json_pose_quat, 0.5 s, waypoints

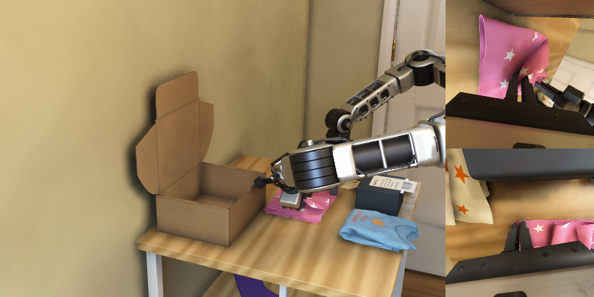R 466 -20 14, 1 0 -100, -47 88 0, 5. L 482 122 25, 21 -67 -71, 22 -68 70, 8. Base. Camera -257 1237 652, 64 -69 -34, -74 -68 0
{"right": {"position": [0.466, -0.020, 0.014], "rotation": [0.003, -0.242, 0.970, -0.001], "gripper": 0.005}, "left": {"position": [0.482, 0.122, 0.025], "rotation": [0.375, 0.914, 0.144, 0.057], "gripper": 0.008}, "base": [0.000, 0.000, 0.000]}

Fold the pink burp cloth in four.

{"right": {"position": [0.464, -0.017, 0.012], "rotation": [0.000, -0.242, 0.970, 0.003], "gripper": 0.000}, "left": {"position": [0.482, 0.123, 0.025], "gripper": 0.005}}
